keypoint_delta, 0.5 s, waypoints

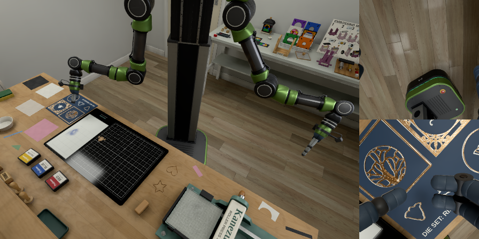R -622 830 951, -32 95 -3, -22 -4 97, 25, tips 0 -22 130, 12 20 131, -12 20 131. L 724 811 631, 1 100 -1, -75 0 -66, 126, tips 0 75 145, 12 -74 147, -12 -74 147. Base. Camera 898, 3 71 70, 100 -4 0

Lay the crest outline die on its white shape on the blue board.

R618487355498490474536512464t500500500i500500500m500500500 L500500500500500500500501500 B500500500
